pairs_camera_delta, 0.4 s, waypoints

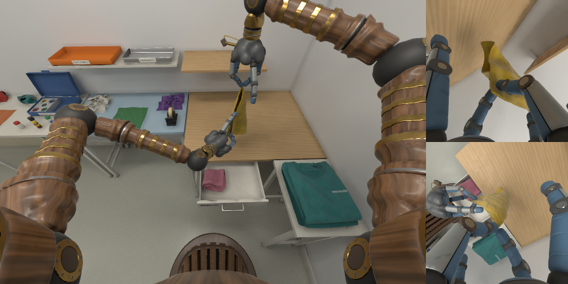R 134 -255 690, 0 61 79, 98 -17 13, 0, tips 0 -10 174, 115 0 177, 1 8 173, -116 0 177. L 81 -40 824, 50 -40 77, -84 -44 32, 0, tips 0 10 175, 124 0 174, 0 -9 174, -116 0 177. Base. Head 0 52. Camera 1658, 0 -61 -79

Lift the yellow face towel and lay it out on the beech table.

R: position x=-2 y=+2 z=+3 rotation rx=+0.4 ry=-5.7 rz=-6.6 thumb thumb_x=+0 thumb_y=+18 thumb_z=-13 index index_x=+1 index_y=+0 index_z=+0 middle middle_x=-2 middle_y=-26 middle_z=-21 ring ring_x=+0 ring_y=+0 ring_z=+0 | L: position x=-21 y=-2 z=+0 rotation rx=-1.0 ry=+0.2 rz=+3.4 thumb thumb_x=+0 thumb_y=-18 thumb_z=-13 index index_x=+5 index_y=+0 index_z=-4 middle middle_x=+0 middle_y=+27 middle_z=-21 ring ring_x=+1 ring_y=+0 ring_z=+0 | base forward=+0 left=+0 turn_left=+0.0 | head pan=+0.1 tilt=+0.0
